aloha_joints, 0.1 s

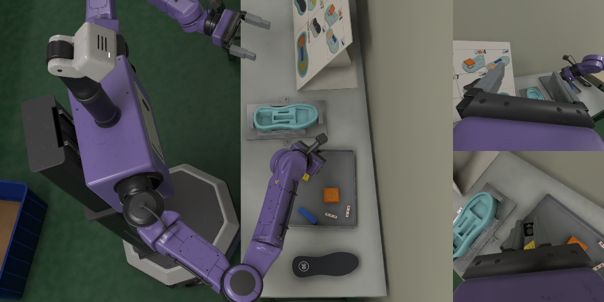R joints 82 60 86 117 44 57 23, 557 -153 870, 55 32 -77, 50 -87 0, 23. L joints 149 86 29 143 5 17 76, 483 143 1077, 76 -65 -11, -65 -76 -4, 94. Torso joints 690. Base. Camera 315 -665 2267, -1 40 -92, 95 -28 -13
[2.606, 1.493, 0.504, 2.496, 0.085, 0.297, 1.329, 1.00, 1.437, 1.045, 1.499, 2.034, 0.763, 0.987, 0.394, 0.24, 0.690, 0.000, 0.000, 0.000]

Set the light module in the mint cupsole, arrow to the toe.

[2.611, 1.494, 0.502, 2.496, 0.092, 0.296, 1.324, 1.00, 1.462, 0.899, 1.492, 2.142, 0.437, 1.300, 0.773, 0.19, 0.690, 0.000, 0.000, -0.001]
